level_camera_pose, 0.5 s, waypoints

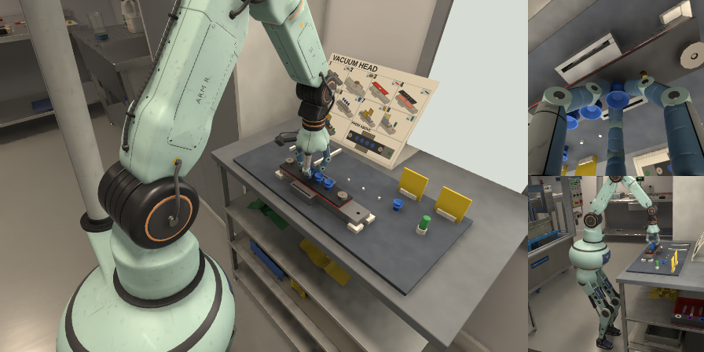R 124 520 682, 2 100 1, 37 -2 93, 20, tips 0 -16 146, 16 10 146, -16 9 146. Base. Camera 597, -1 62 79, 100 2 0
R531630421502600501537498593020t500500500i500500500m500500500 B500500500

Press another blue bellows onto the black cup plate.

R531630421502600502537498593030t500493500i503502500m496502500
